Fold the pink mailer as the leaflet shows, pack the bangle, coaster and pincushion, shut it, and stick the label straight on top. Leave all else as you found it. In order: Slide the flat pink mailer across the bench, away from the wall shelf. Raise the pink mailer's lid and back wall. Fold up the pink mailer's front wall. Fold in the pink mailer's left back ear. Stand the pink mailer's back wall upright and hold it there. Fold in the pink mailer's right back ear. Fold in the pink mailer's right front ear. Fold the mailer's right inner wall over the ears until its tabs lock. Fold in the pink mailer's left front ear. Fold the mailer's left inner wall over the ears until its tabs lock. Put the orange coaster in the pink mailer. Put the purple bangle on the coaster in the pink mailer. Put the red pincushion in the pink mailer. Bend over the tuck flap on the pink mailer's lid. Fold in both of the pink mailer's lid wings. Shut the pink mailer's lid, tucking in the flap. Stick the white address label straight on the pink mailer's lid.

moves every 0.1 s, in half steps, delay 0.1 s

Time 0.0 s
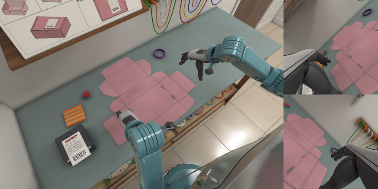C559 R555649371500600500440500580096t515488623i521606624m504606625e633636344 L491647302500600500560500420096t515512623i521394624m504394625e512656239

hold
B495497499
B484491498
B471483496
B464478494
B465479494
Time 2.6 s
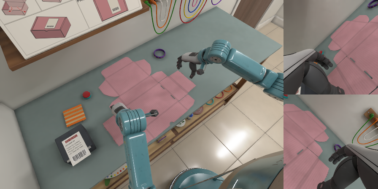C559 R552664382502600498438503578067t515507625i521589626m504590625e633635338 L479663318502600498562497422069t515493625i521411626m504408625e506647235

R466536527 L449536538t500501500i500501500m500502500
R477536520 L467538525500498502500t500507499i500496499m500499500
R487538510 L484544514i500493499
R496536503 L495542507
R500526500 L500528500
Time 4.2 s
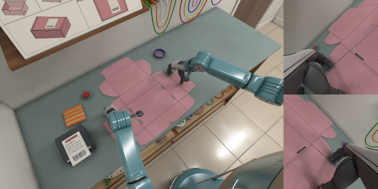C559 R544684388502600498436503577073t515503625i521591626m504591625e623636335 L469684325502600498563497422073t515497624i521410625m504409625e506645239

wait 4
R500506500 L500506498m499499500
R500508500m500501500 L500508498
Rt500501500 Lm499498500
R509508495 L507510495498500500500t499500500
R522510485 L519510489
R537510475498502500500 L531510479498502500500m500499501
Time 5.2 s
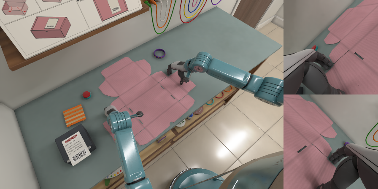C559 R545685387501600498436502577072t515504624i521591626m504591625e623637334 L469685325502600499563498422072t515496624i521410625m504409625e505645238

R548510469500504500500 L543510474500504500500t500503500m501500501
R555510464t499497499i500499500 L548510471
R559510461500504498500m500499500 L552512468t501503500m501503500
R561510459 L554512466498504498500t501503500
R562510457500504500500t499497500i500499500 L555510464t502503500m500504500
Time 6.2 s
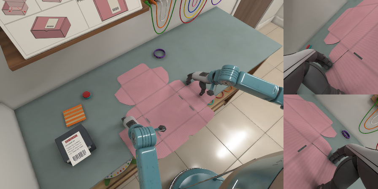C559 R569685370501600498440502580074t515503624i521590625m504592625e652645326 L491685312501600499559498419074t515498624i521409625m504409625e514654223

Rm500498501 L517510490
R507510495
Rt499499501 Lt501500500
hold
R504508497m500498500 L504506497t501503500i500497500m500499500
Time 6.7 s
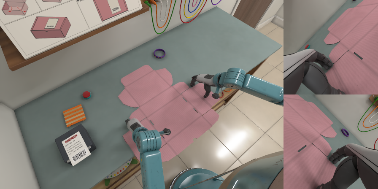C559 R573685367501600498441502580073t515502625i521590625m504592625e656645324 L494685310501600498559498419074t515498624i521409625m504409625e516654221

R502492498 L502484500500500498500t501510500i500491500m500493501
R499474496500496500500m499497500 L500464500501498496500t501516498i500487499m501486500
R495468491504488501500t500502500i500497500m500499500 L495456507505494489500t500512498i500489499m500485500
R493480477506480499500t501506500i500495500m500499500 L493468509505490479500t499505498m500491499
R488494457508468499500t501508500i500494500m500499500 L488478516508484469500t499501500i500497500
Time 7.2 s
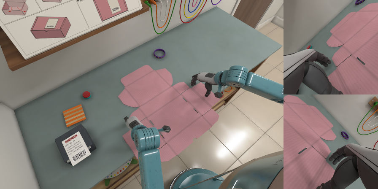C559 R573680366501600500436501577071t515503625i521589625m504589625e657644325 L494678311507600500561496420096t516513623i521396624m504395625e515654222

R484498444510456499500t500498499i500503500m500501500 L487482520510480458500e485490522
R482500434512448498500t500496499m500502500 L487484522511476450500e477486520
R482502428512444498500 L483484521513472448500e481486519
R482502428512444498500 L485484522513472448500e482486515
R481502426512444498500 L487484522513472448500e486490516
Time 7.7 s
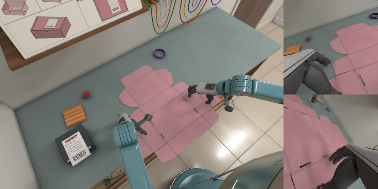C559 R568680350501599510410496544073t515503624i521591625m504591625e661642326 L492673316545588515570476433096t515513623i521396625m504393625e512651228

R482502428512444498500 L485484522513472448500e486490512
R481502426512442496500 L487486522512472446500e487492508
R482500428512442496500 L487486522513472448500e493494509
R482502428512444498500 L489488522513474448500e492496503
R482502430512444498500 L491488522513474448500e494496503
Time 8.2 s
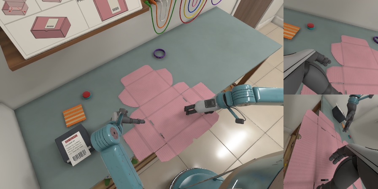C559 R563680332495598521400497493073t515503624i521591625m504591625e661640328 L490668323574556538567449446096t515513623i521396625m504393625e508649231

R482502434512448498500 L489494522513474450500e493498497
R486502445510458499500 L491510523511474452500e500500498
R490504461506468499500 L489528524510474454500e502500500
R495516479502482500500 L491534522509478462500e507502503
R499532492 L494532517506482473500e505502503
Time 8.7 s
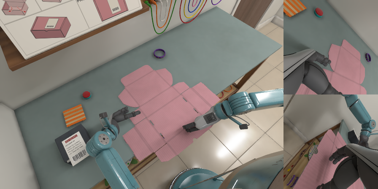C559 R559681318487596527410500456073t515503624i521591625m504591625e657639331 L487669330579516559551428453096t515513623i521396625m504393625e507648232

R500540498 L497520510504490485500
R500536502
R500524502
R500510500
hold
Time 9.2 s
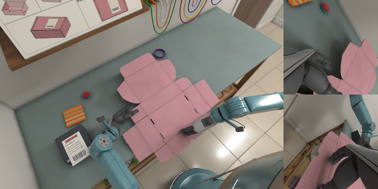C559 R559688318487596526411500455073t515503624i521591625m504591625e657641329 L487672332576507565546424454096t515513623i521396625m504393625e508648232

hold
hold
hold
hold
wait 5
L518500512e500500498
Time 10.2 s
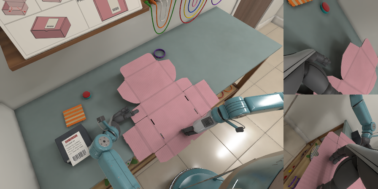C559 R559688317487596526411500455073t515503624i521591625m504591625e657641329 L487672332576508564547424454096t515513623i521396625m504393625e508648232

L535502521e502502498
L546502526500500498500e508504501
R500498502 L546500528502502498500e507504503
R500478502 L544500526e503502504
R499458504 L535500521e505502503
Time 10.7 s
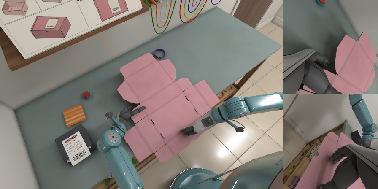C559 R559688317487596526411500455073t515503624i521591625m504591625e657641329 L495672337577507564546424454096t515513623i521396625m504393625e509649232

R492456511 L522498513
R481468525500502498500 Li500498499
R466482545 Li500497499
R454490561
R452494561
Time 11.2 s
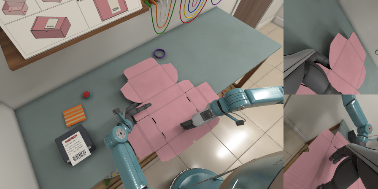C559 R556680323488596526410501456073t515503624i521591625m504591625e653638333 L500672340577507564545424453096t515513623i521396625m504393625e510649233

R459500554 Li500498499
R473512536
R485522520
R493530507 Li501498499
R498530502
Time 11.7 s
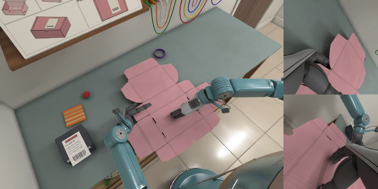C559 R547681334488596526410500456073t515503624i521591625m504591625e645636337 L500672340577507564545424453096t515513623i521395625m504393625e510649233

R502524500
hold
hold
Ri502503500
hold
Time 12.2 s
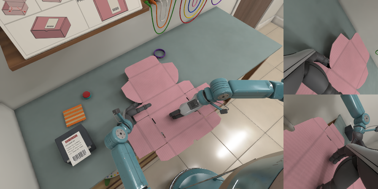C559 R546683334485596525410498456072t515503624i520589625m504591625e645637336 L500672340577507564545424453096t515513623i521395624m504393625e510649233

Ri502504500
R504518501503500493500 Li502497499
hold
Ri502505500
hold
L501488506504510497500i502500500
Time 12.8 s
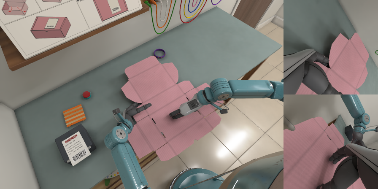C559 R546684335485596525411498455073t515503624i520589625m504591625e645637336 L500672340577507564545424454096t515513623i521392623m504393625e510649233

Ri503505501 L503472510507520493500
L504464501517526490500i502501500e475480520
L506466485527526490500i502502500e483486507
Ri504506500 L511468464536528495500i502503501e495500493
Ri504507499 L519468451542528500500
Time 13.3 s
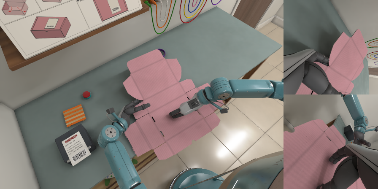C559 R546682335484595525410497456072t515503624i520588626m504591625e645637336 L501664337586494550531429437096t515513623i522392623m504393625e506646236

L528480441543524506500i501503501
Ri504508499 L534490439544516514500m500502501
L539506436539510519500i500501500m500503501e530530445
L544520437535506517500m500504501e534528441
Ri504507500 L544532439526504514500i499499499m500505501e539524446
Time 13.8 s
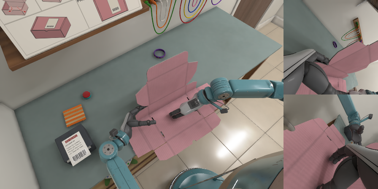C559 R546683335484595525410497456073t515503624i521590625m504591625e645637336 L508661322593490534527460413096t515513623i522397625m504390624e510651227

L540540444520504511500i499497498m500506501e540522454
L534542453513502508500i499496498m499505501e533516465
Ri500503499 L525540462509502505500
Ri500502499 L509516491500500500500m497505501
Ri499501499 L491490520490498497500
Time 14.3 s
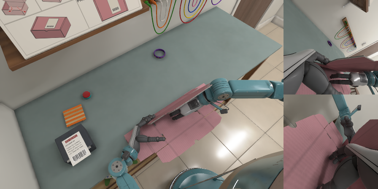C559 R547684335485596525411498455075t515503624i523594625m504591625e645637336 L516669311594493532530477407096t515513623i521398626m508392625e519656216

Ri499500500 L476472546485494494500
L470464557483490494500m496504501
Ri499499501 L470470557485486496500
Ri499499501 L471484549488482500500m498501501
Ri499499501 L466496529490480503500
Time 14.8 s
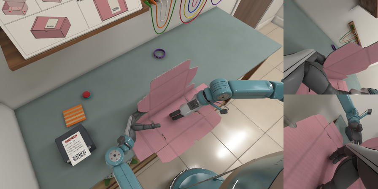C559 R546684334485596525411498455075t515502624i522593625m504591625e645637336 L509662323591494541536466413096t515513623i521398625m502397626e515654221

Ri499499500 L460500506493480505500i500495498m501497499
Ri499498500 L457500484495480505500i500494498m502497499
L459500469495482505500i500494498
Ri499498500 L474498461497486505500
Ri499497501 L500500456496492503500i500499500m501499500
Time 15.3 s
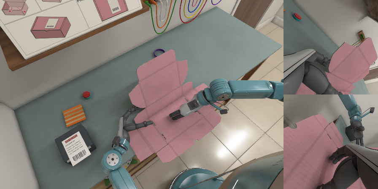C559 R546684334485596525411498455074t515502624i522592625m504591625e645637336 L499662321583500556552463423096t515513623i521393624m503394626e514654217

L526500444496496501500i500501501
Rt500501501 L547500431
Ri500497500 L562500422497500496500
Rt500501500i500496500 L567500420497500494500
L572504423495500495500i500499500
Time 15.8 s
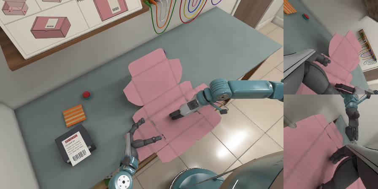C559 R546684334486596525411499455074t515502625i520592625m504591625e645637336 L509661304581502559554460426096t515513623i521395625m504394626e521656199

L576510426493498493500
Ri500495501 L579512428493496493500
L581514428495498491500
Ri501495501 L579516432492496489500e579468432
L578522438488494488500e580462440
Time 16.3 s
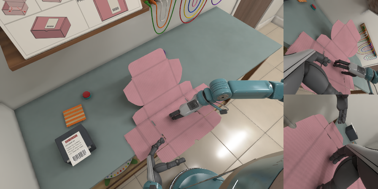C559 R546684334486596525411498455074t515503624i520592625m504591625e645637336 L529664285579500561554453430096t515513623i521394624m504394626e539651177

Ri501495500 L576532451482492484500e576462455
L572542465477490479500e557466463
Ri501494500 L557550486479490481500e527478478
L543554502484494486500e510496497
L529552516488498490500e495510511
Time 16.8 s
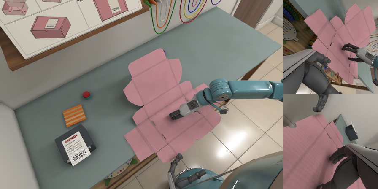C559 R546684334486596526411499455073t515503624i521592625m504591625e645637336 L547674276574499567551435444096t515513623i521394624m504394626e555642166

L517546522491500493500e482516515
Ri501493501 L509530517495500497500e479512511
hold
Li500496499
Li500495498
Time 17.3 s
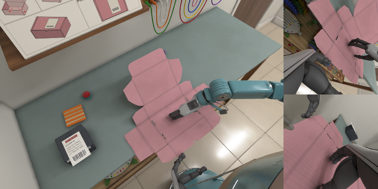C559 R546684334485596526411498455073t515503624i521591625m504591625e645637336 L550681279573499568548430447096t515513623i521398625m504394626e552645168

Li500494498
hold
Ri501493501 Li500492497
Li500492497
Ri501492501 Li500492497
Li500492497
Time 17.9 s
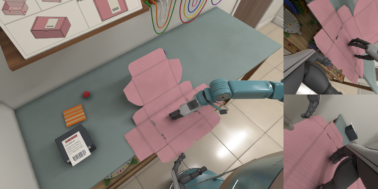C559 R546684334485596525411498455073t515503624i521591625m504591625e645637336 L550681279573499568548430447096t515513623i521397625m504394626e553645168

Li500492497
Li500492497
Li500492497
Li501492497
R507516503
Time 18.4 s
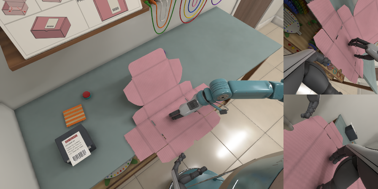C559 R546684334485596525411498455073t515503624i521591626m504591625e645637336 L550681279574499568548430447096t515513623i521395624m504394626e553645168

R507522503 Li501492496
R507526503 L495502509498498500500
L490500526498494500500
Ri501493500 L489494536500494502500i501491496
L497484535501496506500e492512515
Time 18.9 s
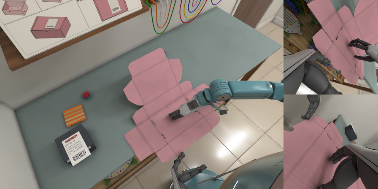C559 R546684334485595526410498456073t515502624i520590626m504591625e645638336 L550681281572500569549429449096t515513623i520397625m504394626e553645169

L510472527501502510500e489506506
L522452529504506516500i501490496e491506507
Rt502502501 L526442541507510521500e495512519
Ri503495501 L524444551510512525500e486520532
Rt502503501i504495501 L514450557510512527500i499499500m504499500e478528544
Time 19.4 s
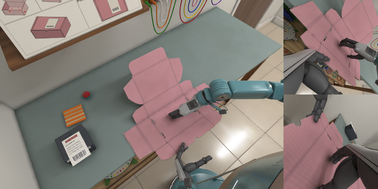C559 R545684335485595526410498456073t514501624i519589625m504591625e645638336 L554672288574508567556437446096t515513623i523387621m501393625e553647172

L500462557506512527500i499506502m505500499e467530551
Rt503503501i504496501 L486476557504512526500i499507503m505500500e447532556
Rt503503500i504496501 L470488561502514526500i499507503e433530566
Ri505497501 L467502563499514524500e436528572
L470514559496514517500i494510504e447520566
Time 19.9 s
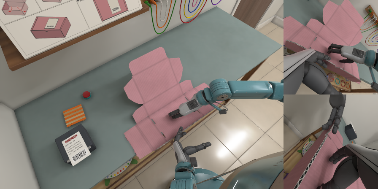C559 R546684335485595527410498456072t514502625i520589626m504591625e645638336 L551667301576524561563451440096t515513623i528387621m500400627e544654184

L487514534495512509500i492512504m509489497
Ri505498500 L513502494i491513505m509485497
L532494459498506502500i490514505m508483496
L542498441496506503500i489516505m506482496
Ri505498501 L532506443494508503500i488517505m506482495
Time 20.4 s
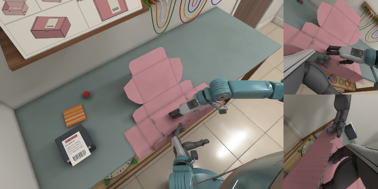C559 R546684335485595527410498456072t515503624i521589625m504591625e645637336 L552666301577531557564454438096t515513623i529389622m505401626e540656189

L513506452494508503500i487517505m505484495
Ri505498501 L486496456495512507500i486518505m505486495
L459480453495518509500i487520505
L439466452495520511500i488516503m505493497
L426456452498522512500i492511502m506495498
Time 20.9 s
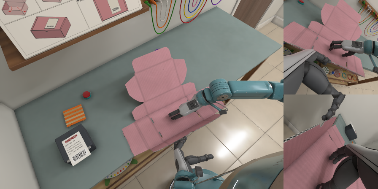C559 R546684335485595526410498456073t517504624i523593625m504591625e644638336 L550665288580536549561455434096t515513623i518402626m507385623e536651177

Rt500501501i502495501 L430462466498520512500i503492498m500503501
Rt499501501i502494501 L437474487496514513500i506487497m496509503
Ri501494500 L437484513496510515500i507489498m495510503
L426492537498508516500i504494499
Rt499500500i501493500 L415494555500508516500
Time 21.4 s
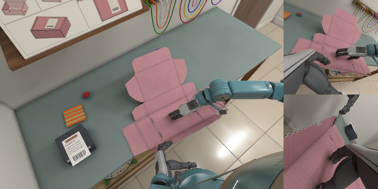C559 R546684334486595526410499456073t516504625i522593625m504591625e644638336 L533657283580547537557460428096t515513623i520395624m505392624e512643175

L408496562502510516500
L406498566500510512500
Rt499500499i501492501 L411504571497508507500
L417510581489504495500
Rt498500499 L426518587482500484500
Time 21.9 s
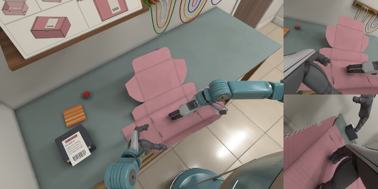C559 R545684334486595526410499456073t516503624i522592625m504591625e644638336 L510658300578555530554465423096t515513623i521394624m505393625e496641193

Ri501491501 L432524593477496477500
L435526594474496475500
L442524585477496479500
Rt499500501i501490501 L453520567481496482500
L470516543486496490500
